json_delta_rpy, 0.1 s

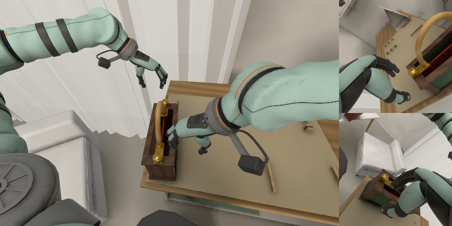R 303 96 225, 1 1 -100, -13 99 1, 47, tips 13 10 104, 20 70 105, 6 69 105. L 466 291 225, 0 0 -100, -42 91 0, 47, tips 12 -10 105, 20 -69 106, 5 -69 106. Base. Head 27 42. Camera 143 40 546, 56 34 -76, 45 -89 -7

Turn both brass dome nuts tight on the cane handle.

{"right": {"position": {"x": -2.8, "y": -10.2, "z": 11.2}, "grip": 0.62}, "left": {"position": {"x": -2.9, "y": 10.3, "z": 10.9}, "grip": 0.61}}
